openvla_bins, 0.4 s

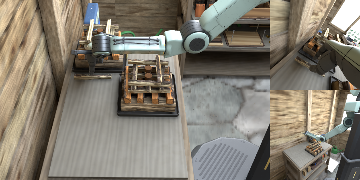R -188 -100 1463, -18 67 72, -5 -73 68, 13, tips 20 33 149, 21 79 150, 8 52 89, -13 49 79. Base. Camera 1015, 1 -73 -69

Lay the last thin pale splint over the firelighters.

126 133 133 128 133 135 29 128 128 128 128 128 128 128 128 128 128 128 128 128 128 128
